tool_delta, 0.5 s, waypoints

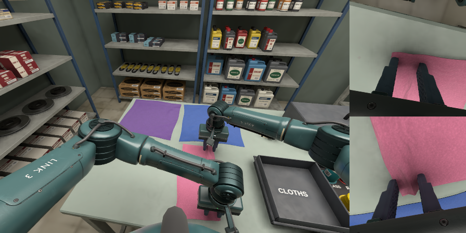R 154 532 419, 0 100 0, -99 0 15, 30. L 120 532 168, 0 100 1, -99 0 16, 29. Base. Head 0 40. Camera 547, 0 64 77, 100 0 0

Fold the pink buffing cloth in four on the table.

R500492501500500500512 L500492503500500500512 B500500500 E500500
